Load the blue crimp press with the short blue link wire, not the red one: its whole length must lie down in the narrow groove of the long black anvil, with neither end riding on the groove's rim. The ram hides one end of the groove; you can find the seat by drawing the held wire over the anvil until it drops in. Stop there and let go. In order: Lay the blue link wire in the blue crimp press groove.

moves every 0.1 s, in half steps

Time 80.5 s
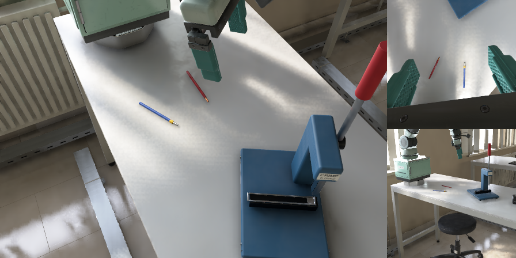C554 R512601360523597507456517412094e468506420

R500500500500500500460
R494512505500500497460
R485528513499502494460
R475546523498504493460
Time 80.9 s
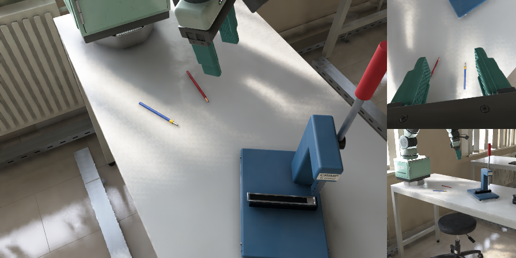C554 R510605361526596506456518412054e466505420

R467558530497506490471
R460566532494506488500
R455576536491508485500
R454578537488510486500
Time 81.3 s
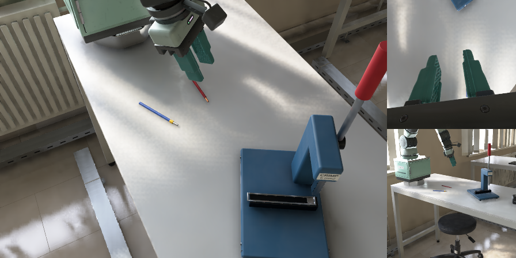C554 R501620369535594500453517414032e460504419

R451578538487510487500
R452570536486508492500
R460556530488508496500
R466546524490506497500
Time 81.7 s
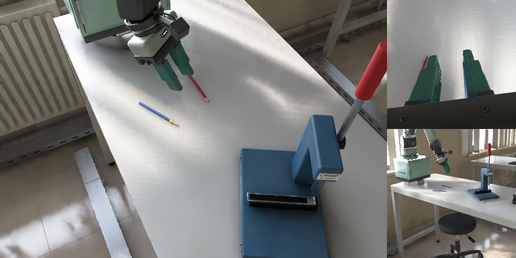C554 R493633375539591490448513415032e445507410

R466548524491506498500
R457558530489508501500e335602426
R452564533486508502500e349624434
R458560528487508500500
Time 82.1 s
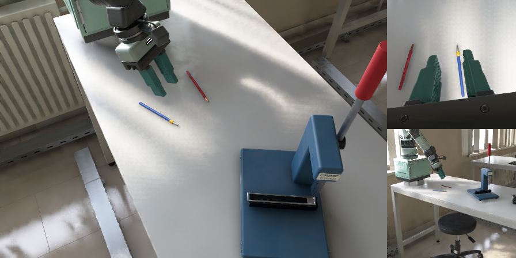C554 R483647383538590479443505418032e413527396

R462560526489508501500
R471552521493506502500
R482542514496504502500
R492524507
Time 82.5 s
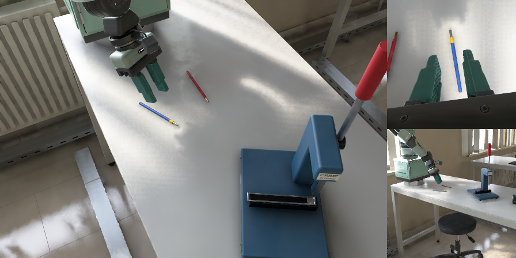C554 R478657387536590474440500420032e401545391

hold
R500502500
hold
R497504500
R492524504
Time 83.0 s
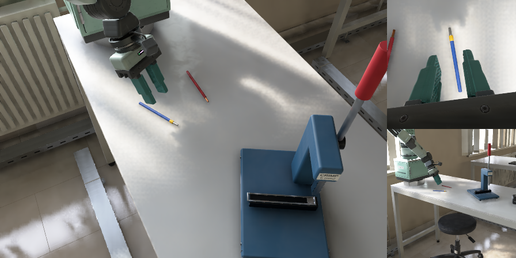C554 R478658387536590474440500420032e401547390

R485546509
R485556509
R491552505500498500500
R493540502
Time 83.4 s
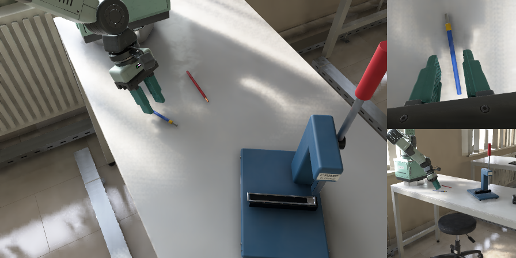C554 R475669388536590474441500419032e397559388

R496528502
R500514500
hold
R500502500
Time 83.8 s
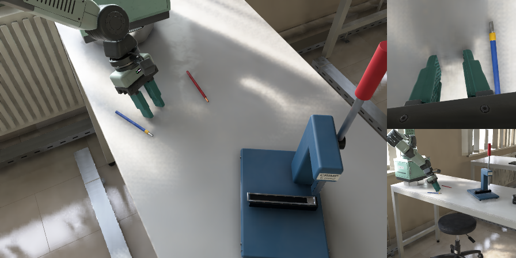C554 R475672388536590474441500419032e397564387

hold
hold
R494484498
R486470492
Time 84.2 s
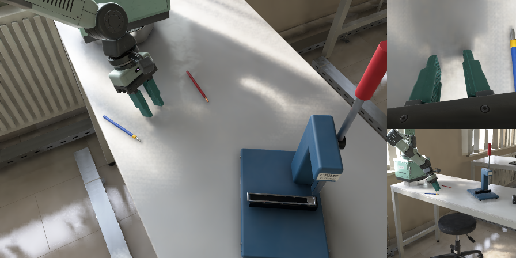C554 R474670388536590474441500419032e396562388

R472466484
R459472478502502501500
R446480471500504500500
R437490467500504500500
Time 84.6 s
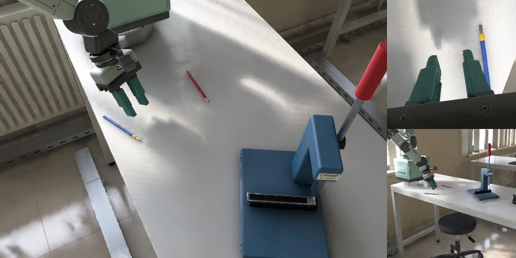C554 R465665383535590473440500420032e392551393

R442502471
R454512475500502500500
R466522482
R479528489
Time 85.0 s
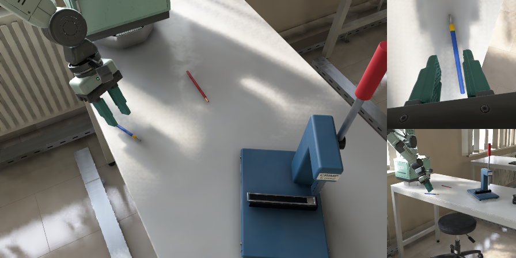C554 R455668379535590473439500421032e386550398

R491528495
R497524498
hold
R500504500
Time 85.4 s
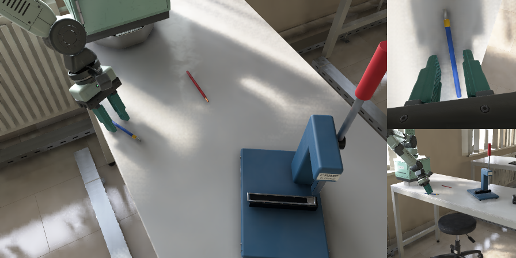C554 R455672378535590473439500421032e384555397

R500500500
hold
R500498500500500500468
hold
R500500500
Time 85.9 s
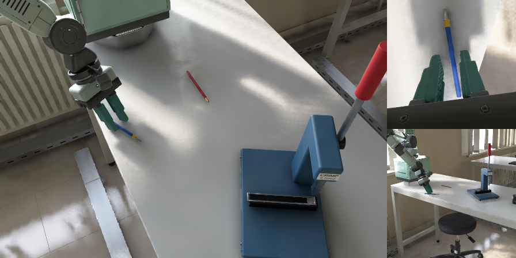C554 R455672378535590473439500421018e384555397

hold
hold
hold
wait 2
R504482498
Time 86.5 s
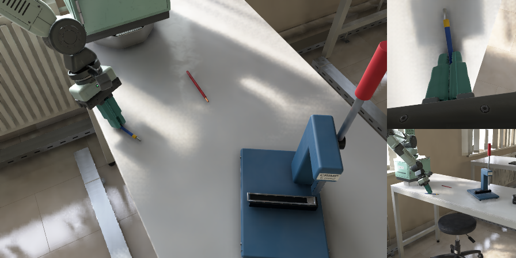C554 R455671378535590473439500421005e384555397

R510464493
R521450483500496500500
R535444474500490500500
R552446462500486500500
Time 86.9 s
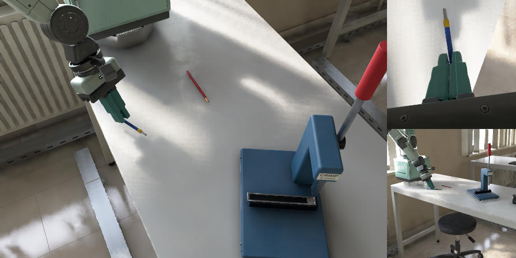C554 R460661374536590475442500418005e391543397

R566452450500482500500
R575464442500480500500
R581474441500478500500
R586484437500476500500
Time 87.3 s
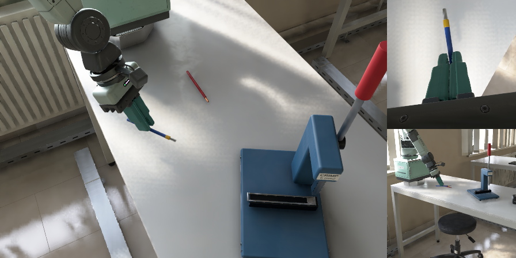C554 R477654361539590481456500410005e414531393

R584492436500476500500
R582500437500476500500
R582504437499476502500
R584508436497476500500
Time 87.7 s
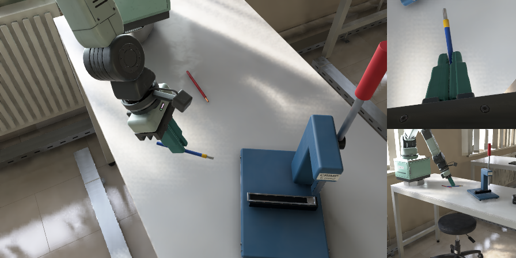C554 R494654347542590488473500404005e441531389

R583510435498478499500
R579512437500480500500
R575512439500480500500
R566510447498484499500
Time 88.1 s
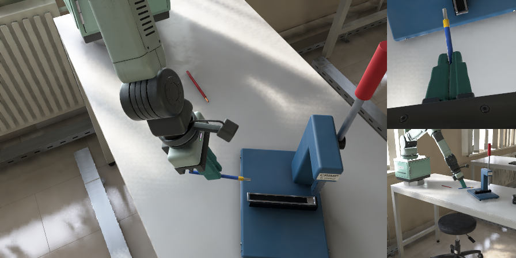C554 R510656334543590495488501401005e459541387

R558508454498488499500
R546508467
R535508477500496500500
R520506487
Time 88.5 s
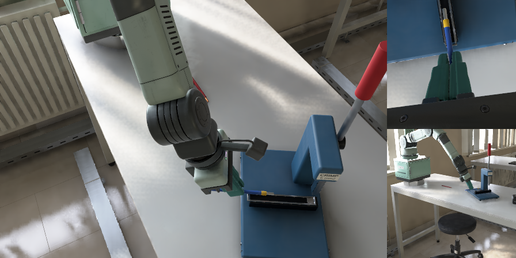C554 R519658328543590497493500400005e467551385

hold
hold
hold
R521500499
R544500498
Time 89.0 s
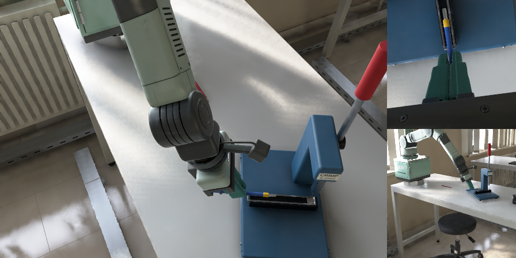C554 R521658327544590497493500400005e468552385

R557502498499498502500
R558502497
R555504497
R545506497
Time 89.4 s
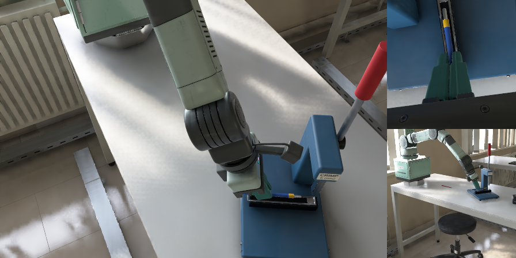C554 R533658326543590497493500400005e477558387

R533508500
R524508498
R511510499
R503510500
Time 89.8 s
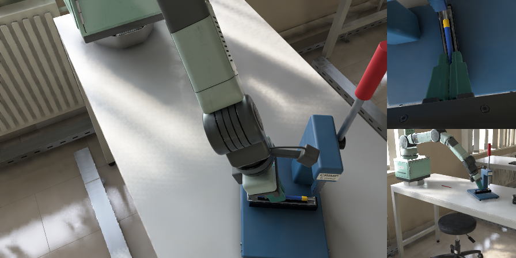C554 R538660326543590497493500400005e480563388

R500508500
R500506500
hold
R500502500
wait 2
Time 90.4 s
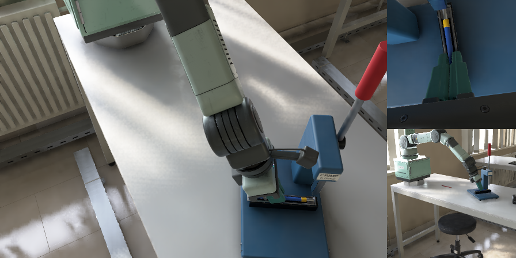C554 R538661326543590497493500400005e480563387

R500502500500500500521
hold
hold
hold
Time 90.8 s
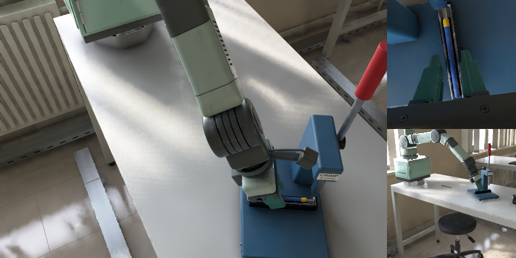C554 R538662326543590497493500400026e480564387

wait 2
R496488499
R487470500
R474452501
R463440502
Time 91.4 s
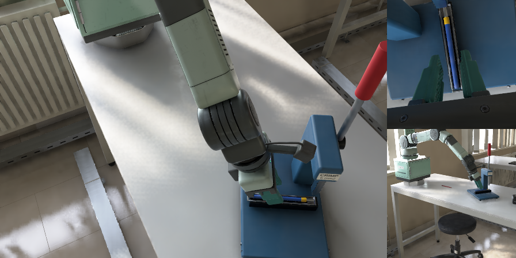C554 R536656326543590497493500400026e478558388

R452434503
R442432503
R440438502
R449450504
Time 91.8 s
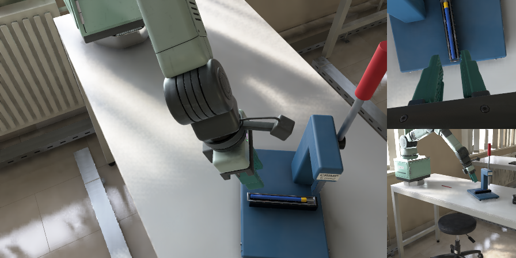C554 R524642327543590497493500400026e470543390

R465466503
R484486501
hold
hold
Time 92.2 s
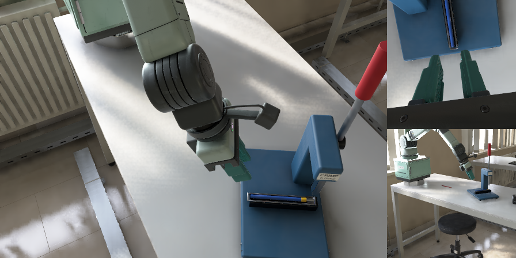C554 R520638327543590497493500400026e467538391

hold
hold
hold
hold
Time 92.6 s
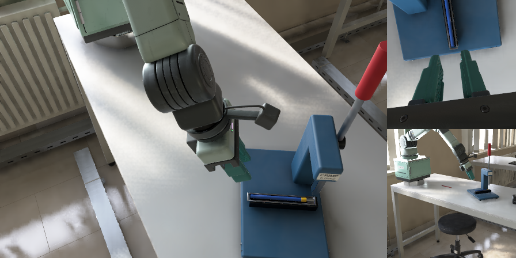C554 R520638327543590497493500400026e467538391

hold
hold
hold
hold
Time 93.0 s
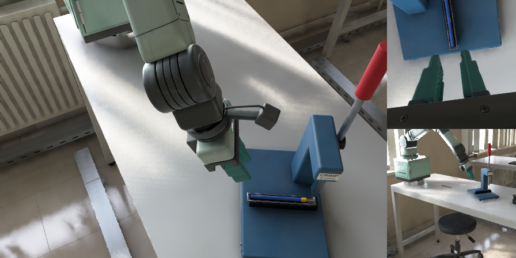C554 R520638327543590497493500400026e467538391

done
